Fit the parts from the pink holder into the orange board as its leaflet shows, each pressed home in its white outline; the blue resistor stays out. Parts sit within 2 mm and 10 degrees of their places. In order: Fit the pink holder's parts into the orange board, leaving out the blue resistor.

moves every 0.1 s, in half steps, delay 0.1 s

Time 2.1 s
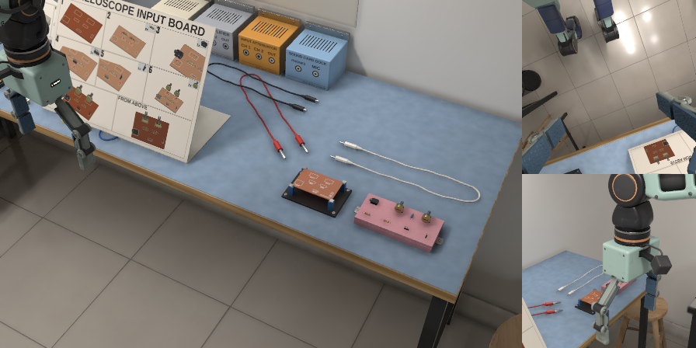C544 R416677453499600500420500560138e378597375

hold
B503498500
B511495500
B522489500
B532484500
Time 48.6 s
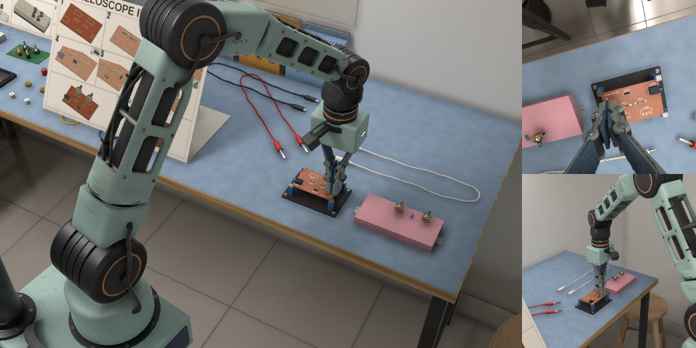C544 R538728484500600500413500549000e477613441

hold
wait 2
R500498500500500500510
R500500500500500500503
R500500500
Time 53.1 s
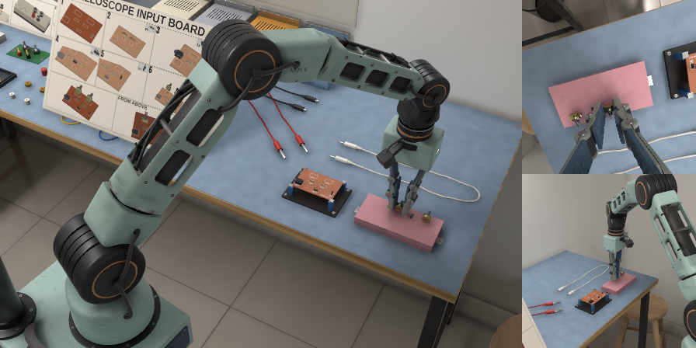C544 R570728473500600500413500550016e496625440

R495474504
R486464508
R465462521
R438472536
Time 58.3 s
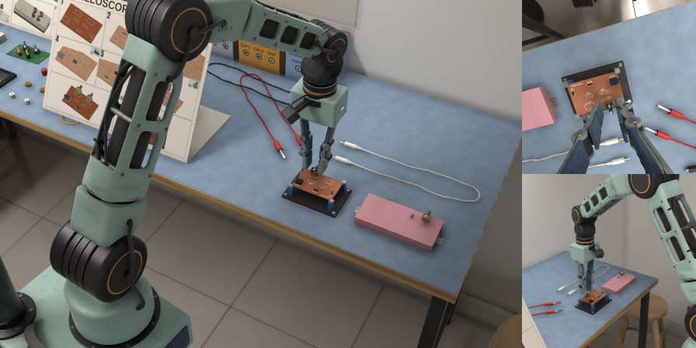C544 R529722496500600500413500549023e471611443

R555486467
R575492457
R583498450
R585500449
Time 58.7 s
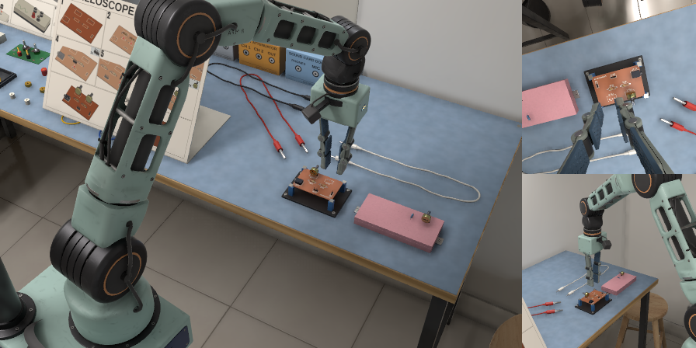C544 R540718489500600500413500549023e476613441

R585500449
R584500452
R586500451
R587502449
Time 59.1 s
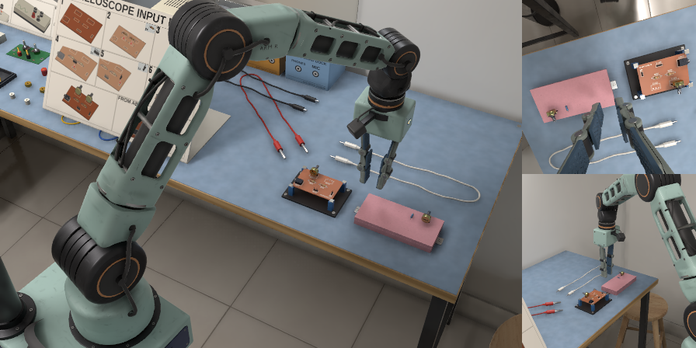C544 R559718479499600500413499549023e487618440

R583506450
R578512454
R557522468499500498500
R536530481
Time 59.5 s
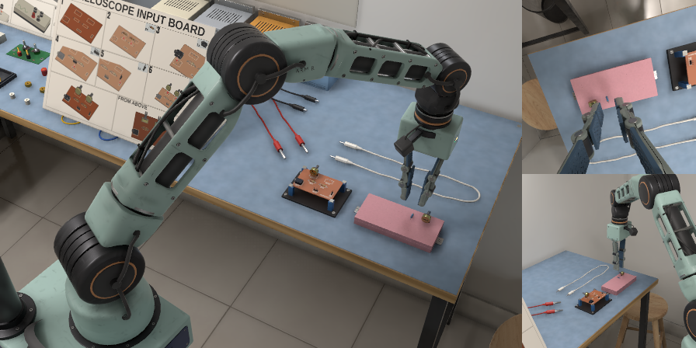C544 R577719468499600500413499549023e499626438

R516526491
R505518496
R500510500
hold
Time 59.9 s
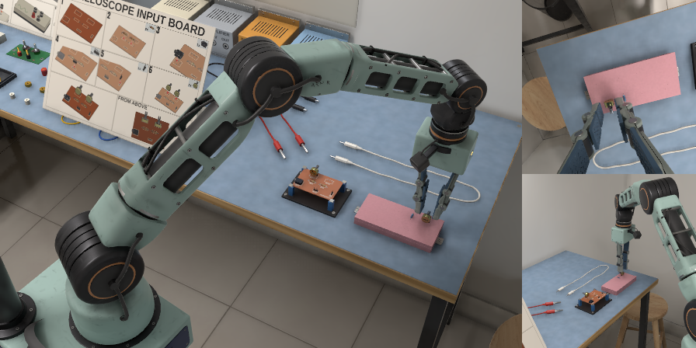C544 R582725466500600500413500549023e503630438

hold
hold
R500508500
R500516500
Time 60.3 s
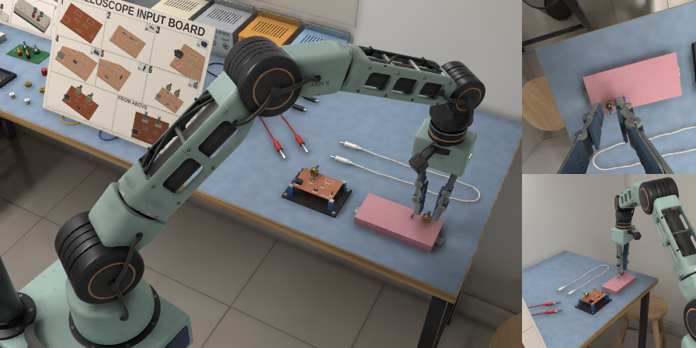C544 R582725466500600500413500549023e503630438

R501518502
R500514500
R500510500
R500506500
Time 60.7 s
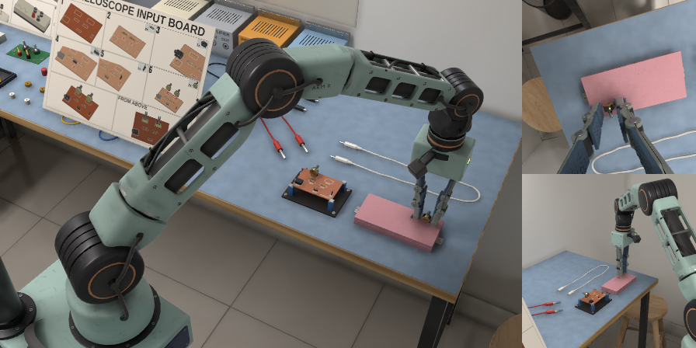C544 R582729466500600500413500549023e504631438

hold
hold
R500500500500500500477
hold
hold
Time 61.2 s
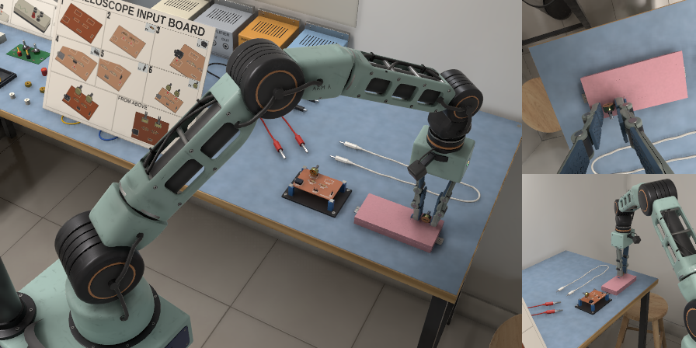C544 R582729466500600500413500549022e504631438

hold
hold
hold
hold
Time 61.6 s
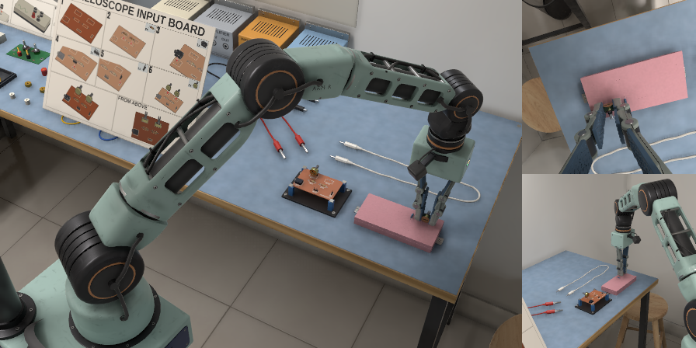C544 R582729466500600500413500549016e504631438

R500496500
R500490500
R500484500
R498480501
R494468502
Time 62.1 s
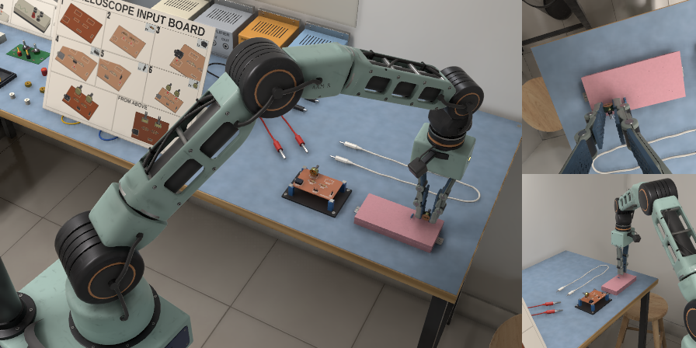C544 R582727466500600500413500549016e503631438

R486454508
R461452524
R434462539
R416476548
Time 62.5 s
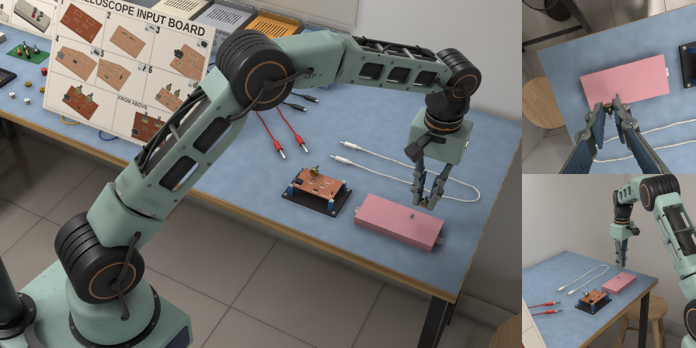C544 R578719468500600500413500549016e499626438

R411492552e438464517
R410500554
R410500554
R411500552
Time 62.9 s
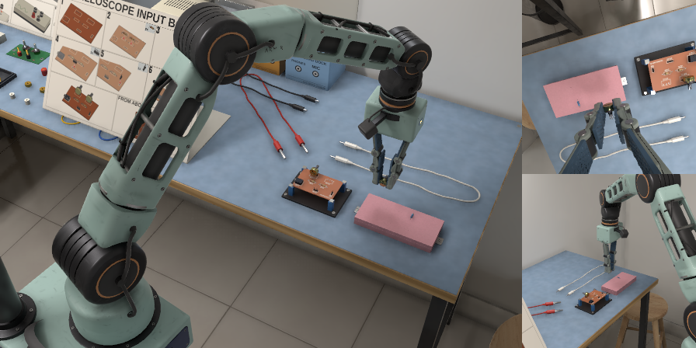C544 R559716479501600500413500549016e485617440

R411504552
R425516543
R445528531
R472532517
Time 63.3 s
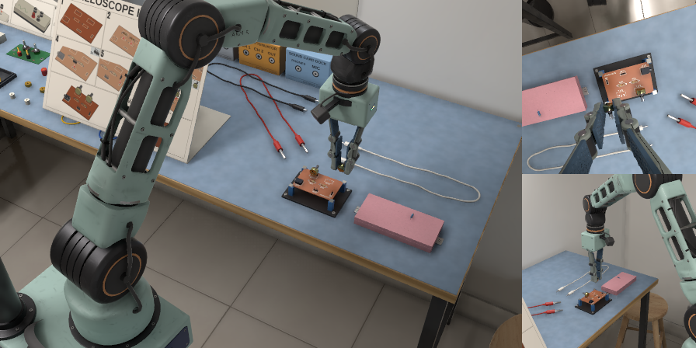C544 R539718490500600499413501549016e475612442

R491526505
R500518500
R500512500
R500506500
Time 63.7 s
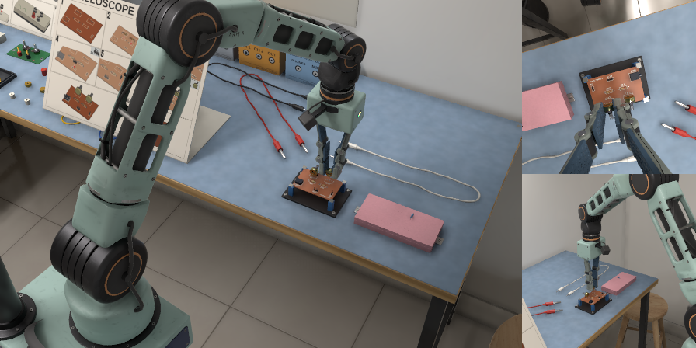C544 R537723491500600500413500549016e475613443

hold
hold
R500504500
R501506502
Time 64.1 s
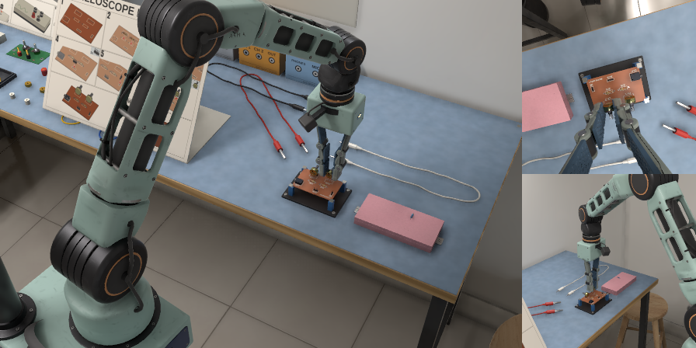C544 R537724491500600500413500549016e476614444

R501508502
R500508500
R500508500
hold
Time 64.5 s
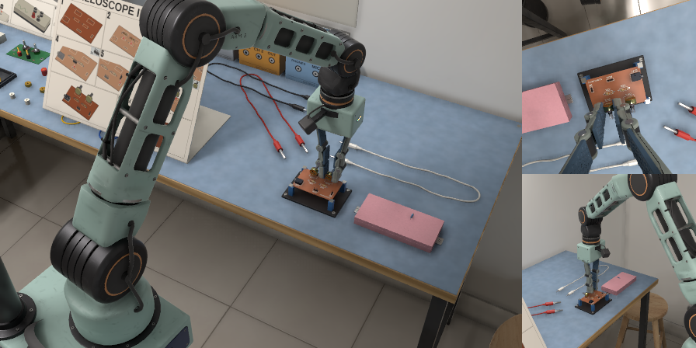C544 R537726492500600500413500549016e476614444

R500502500
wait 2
R500506500
R500510500
R500512500
R500514500
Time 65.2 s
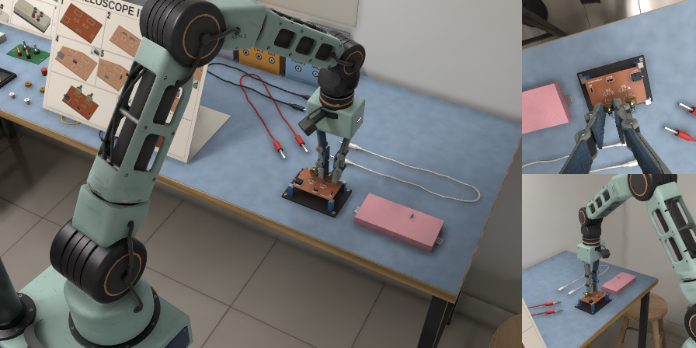C544 R537726492500600500413500549016e476614444

hold
R500512500500500500500
R500508500
R500502500
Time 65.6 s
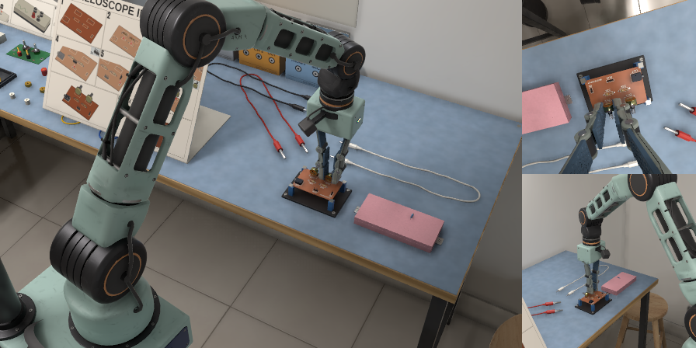C544 R537726492500600500413500549016e476614444

R500500500
R500498500
R500496500
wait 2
R500498500
R500498500500500500510
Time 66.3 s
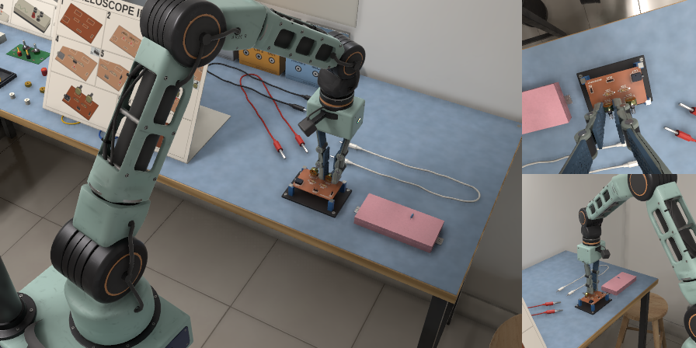C544 R537726492500600500413500549016e476614444

R500498500500500500508
hold
hold
hold
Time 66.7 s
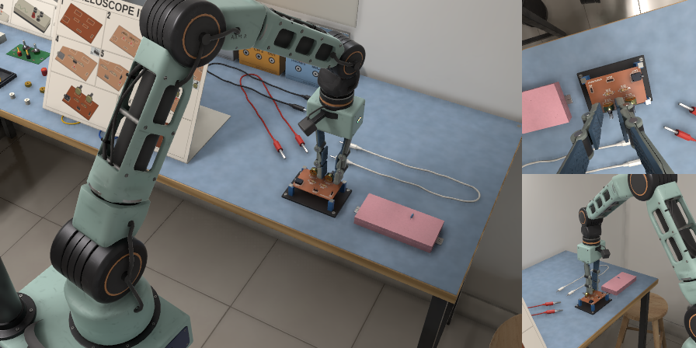C544 R537726492500600500413500549024e476614444

R500494500
R500484500
R500470500
R499458498500500500540
R496438495500500500540
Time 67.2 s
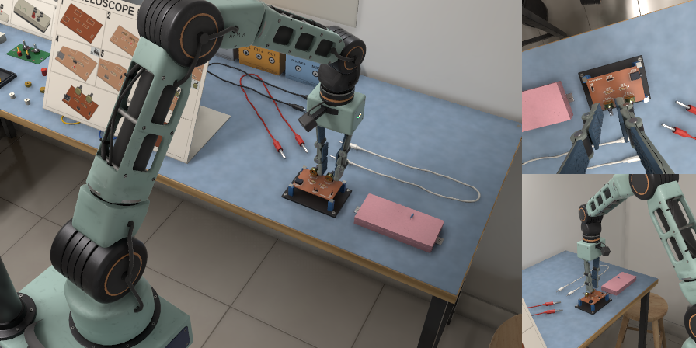C544 R537723492500600500413500549024e475613443

R495422491500500500540
R490420482500500500534
R486430475
R486448475
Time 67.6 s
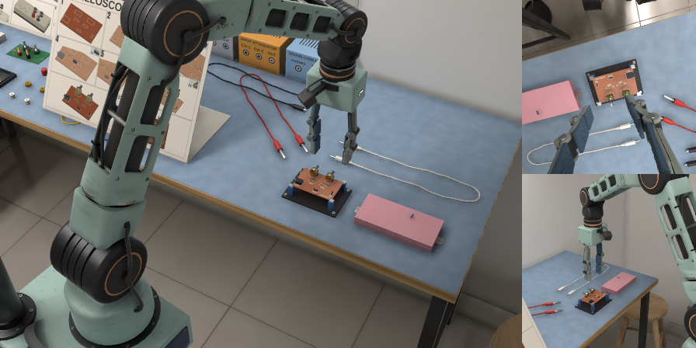C544 R535707489500600500413500549063e470608437

R488468481
R495486489
hold
R500500500
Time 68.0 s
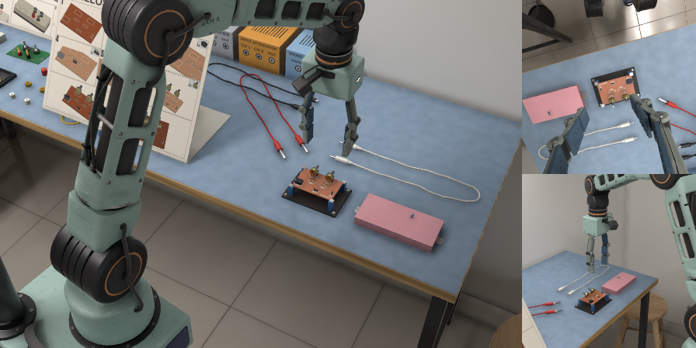C544 R533699485500600501413500549070e467605432

hold
hold
hold
hold
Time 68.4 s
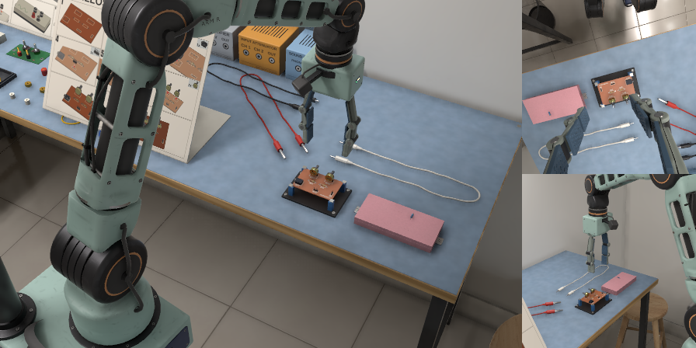C544 R533699485500600500413500549070e467605432

hold
hold
hold
hold
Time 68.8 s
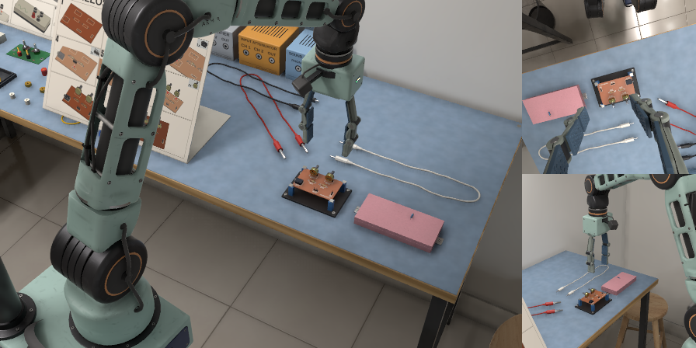C544 R533699485500600500413500549070e467605432

done
